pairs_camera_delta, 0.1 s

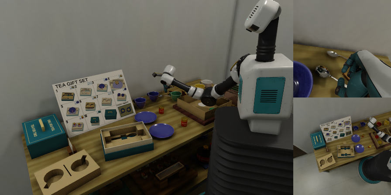R 143 -43 1540, 2 90 43, 0 -43 90, 5, tips 17 33 106, 18 61 108, 6 44 74, -10 40 66, -21 39 60. Base. Camera 673, -3 -90 -43

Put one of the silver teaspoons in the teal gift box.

position x=+0 y=+15 z=+8 rotation rx=+0.1 ry=+0.2 rz=-0.5 grip=+1 thumb thumb_x=+0 thumb_y=-1 thumb_z=+0 index index_x=+0 index_y=+0 index_z=+0 middle middle_x=+0 middle_y=+0 middle_z=+0 ring ring_x=+0 ring_y=+0 ring_z=+0 little little_x=+0 little_y=+0 little_z=+0
